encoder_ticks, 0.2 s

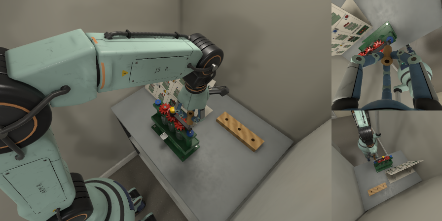R joints 5 8 100 5 68 148, 439 -24 1168, 0 7 -100, -91 -42 -3, 19, tips 0 -17 146, 16 9 146, -15 9 146. Torso joints 311. Base. Camera 193 -245 1659, 32 48 -82, 77 -63 -7
2109,2133,3186,2100,2818,3732,19,0,-17,146,16,9,146,-15,9,146,311,0,0,2048

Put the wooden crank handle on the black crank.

2109,2136,3193,2100,2808,3731,4,0,-2,138,-4,-3,134,5,-3,134,311,0,0,2048
